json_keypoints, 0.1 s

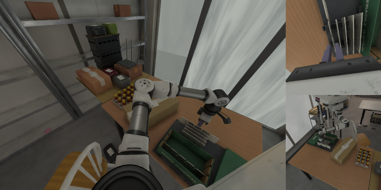R 433 -485 134, 0 0 -100, -46 89 0, 14. Base. Head -21 41. Camera 249 -29 668, 70 -26 -66, -35 -94 0
{"arm": {"points": [433.3, -485.7, 254.4, 440.6, -500.3, 134.3, 425.2, -470.4, 134.4]}, "base": [0.0, 0.0, 0.000], "head": [-0.359, 0.722]}

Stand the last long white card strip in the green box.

{"arm": {"points": [431.8, -486.2, 246.4, 439.3, -500.9, 126.3, 423.9, -471.0, 126.4]}, "base": [-0.2, 0.1, 0.000], "head": [-0.356, 0.722]}
